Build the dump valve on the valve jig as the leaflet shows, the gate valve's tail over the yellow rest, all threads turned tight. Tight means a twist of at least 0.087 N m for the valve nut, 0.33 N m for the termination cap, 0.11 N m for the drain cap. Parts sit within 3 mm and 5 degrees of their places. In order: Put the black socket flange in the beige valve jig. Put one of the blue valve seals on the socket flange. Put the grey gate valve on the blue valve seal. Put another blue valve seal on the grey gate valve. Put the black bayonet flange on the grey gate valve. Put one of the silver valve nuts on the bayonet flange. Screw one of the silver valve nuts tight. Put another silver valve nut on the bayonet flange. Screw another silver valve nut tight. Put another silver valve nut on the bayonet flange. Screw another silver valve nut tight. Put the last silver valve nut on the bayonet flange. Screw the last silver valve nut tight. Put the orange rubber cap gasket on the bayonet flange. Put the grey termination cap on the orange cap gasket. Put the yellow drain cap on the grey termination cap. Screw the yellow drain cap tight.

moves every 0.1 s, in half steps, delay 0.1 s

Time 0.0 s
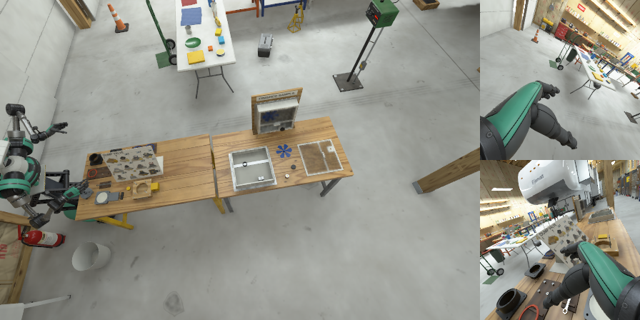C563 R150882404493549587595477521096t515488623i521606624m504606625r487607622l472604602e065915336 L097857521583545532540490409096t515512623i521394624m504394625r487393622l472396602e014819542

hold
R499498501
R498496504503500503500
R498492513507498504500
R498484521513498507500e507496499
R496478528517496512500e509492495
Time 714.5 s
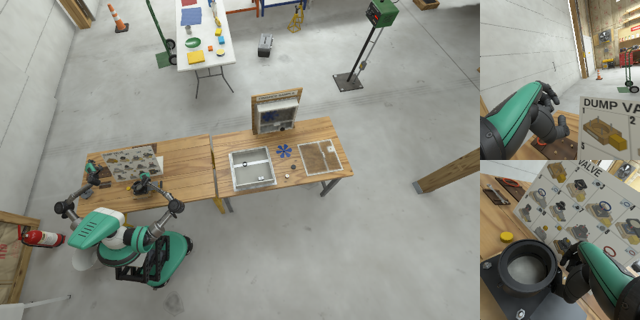C563 R264919417481598498448491585008t518531606i518564608m506544574r491540566l479539560e357874349 L185869440489572569571554455013t517473606i517433608m507456574r490460566l479461560e139880354

R500458500
R500460500
R500470500
R500480500
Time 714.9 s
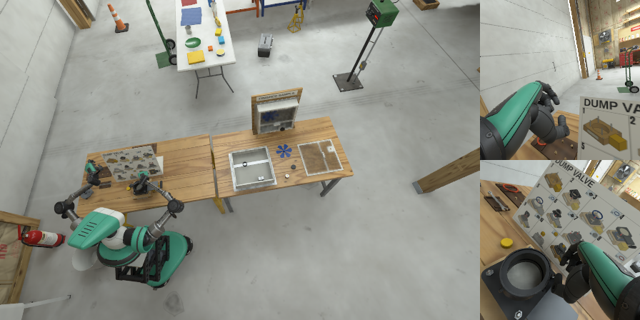C563 R264911417481598498448491585008t518531606i518564608m506544574r491540566l479539560e357872349 L185869440489572569571554455013t517473606i517433608m507456574r490460566l479461560e139880354

hold
hold
R500500497
hold
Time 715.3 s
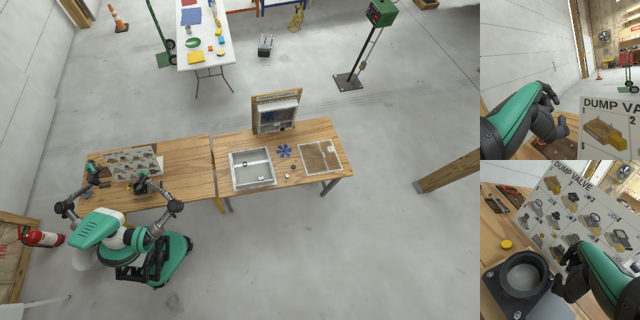C563 R264910418481598498448491585008t518531606i518564608m506544574r491541566l479539560e356871349 L185869440489572569571554455013t517473606i517433608m507456574r490460566l479461560e139880354

R501498499 Lt500497500i500503500
R510488502503504500500 L500498500t500498499i500502499l500500499
R521474502507510502500 L500496500t501493498i501506498m500500498r500500498l500500498
R540454504517520503500e526482467 L501494499t500499500i500501500m500500501r500500499l500500499
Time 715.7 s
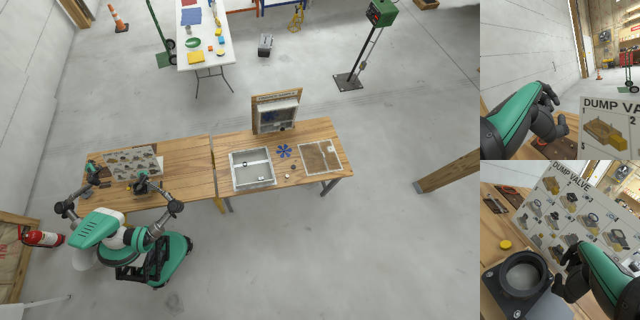C563 R265908418480598500449490586008t518531606i518564608m506544574r491541566l479539560e357871349 L185869440489572568571554455010t517471606i518435607m507456574r490460566l479461560e139880354

R555440503525532506500e538478450 L500492497t500497499i500504499m500500499r500500499l500500499
R568436502535548505500 L503492494t500502501i500499501m500500501r500500501l500500501
R574440502541562505500 L509496492501500499500t500499500i500502500
R571452505542572507500 L526508481502500496500t500501501i500499501
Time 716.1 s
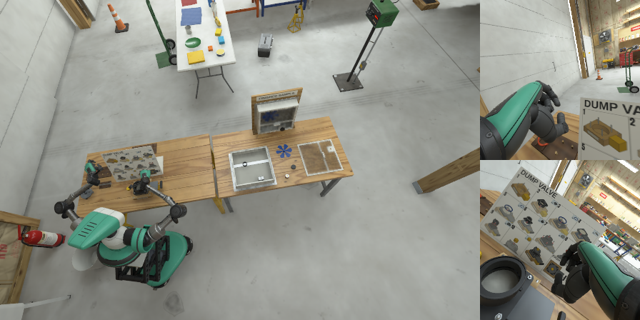C563 R277897419480595525475470592008t518531606i518564608m506544574r491541566l479539560e364867339 L185868439489572569571554455006t518469605i518438607m507457573r490460565l479461559e140880354

R568464507539576507500 L543522467503498492500
R565472507534578512500 L566534448503498486500
R565480507526578516500e478490526 L582538436505498482500i500499500e529498530
R556488507519566517500e478490526 L581532437502498482500e525456520
